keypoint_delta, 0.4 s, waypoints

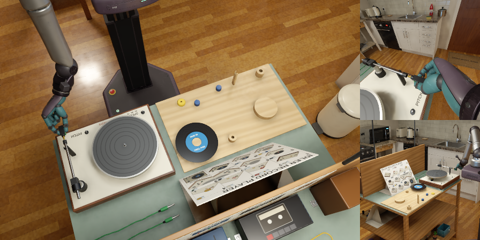R -447 1014 433, 27 77 -58, -89 -3 -45, 2, tips 16 36 124, 16 61 126, 7 45 63, -10 42 56, -22 42 51. Base. Camera 1161, 0 91 42, 100 0 0

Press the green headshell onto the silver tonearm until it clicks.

R504499492494501497502501501t502517494i502484494m500500501r500500500l501499500 B500500500
